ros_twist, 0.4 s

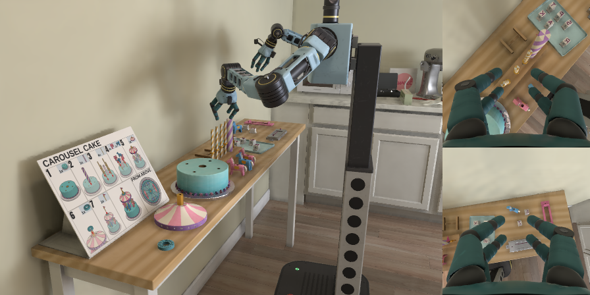R 446 -453 1243, 48 -13 -87, -26 -97 0, 34, tips 19 -25 131, 19 25 131, -19 25 131, -19 -25 131. L 465 122 1103, 28 -40 -87, -82 -57 0, 44, tips 19 30 131, 19 -30 131, -19 -30 131, -19 30 131. Base. Camera -46 1780 1483, 29 -91 -29, -95 -30 0

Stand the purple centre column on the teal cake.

right_twist: {linear: {x: 0.001, y: -0.002, z: 0.000}, angular: {x: 0.01, y: 0.00, z: 0.00}}
right_gripper: {position: 0.034}
right_thumb: {thumb_x: 0.000, thumb_y: 0.000, thumb_z: 0.000}
right_index: {index_x: 0.000, index_y: 0.000, index_z: 0.000}
right_middle: {middle_x: 0.000, middle_y: 0.000, middle_z: 0.000}
right_ring: {ring_x: 0.000, ring_y: 0.000, ring_z: 0.000}
left_twist: {linear: {x: 0.000, y: -0.001, z: 0.000}, angular: {x: 0.00, y: 0.00, z: 0.00}}
left_gripper: {position: 0.045}
left_thumb: {thumb_x: 0.000, thumb_y: 0.000, thumb_z: 0.000}
left_index: {index_x: 0.000, index_y: 0.000, index_z: 0.000}
left_middle: {middle_x: 0.000, middle_y: 0.000, middle_z: 0.000}
left_ring: {ring_x: 0.000, ring_y: 0.000, ring_z: 0.000}
cmd_vel: {linear: {x: 0.037, y: -0.253}, angular: {z: 0.187}}
